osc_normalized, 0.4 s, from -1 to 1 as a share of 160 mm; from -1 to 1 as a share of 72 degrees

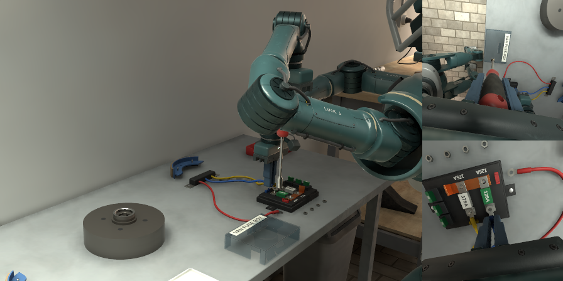R 447 44 56, 0 0 -100, -2 100 0, 7. L 291 244 311, 0 0 -100, 99 -12 0, 34. Base. Camera -339 1278 652, 60 -74 -31, -77 -64 2

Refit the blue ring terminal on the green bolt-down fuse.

[0.005, -0.002, -0.045, 0.000, 0.001, 0.015, 0.99, 0.000, 0.000, 0.000, 0.000, 0.000, 0.000, 1.00, 0.000, 0.000, 0.000]
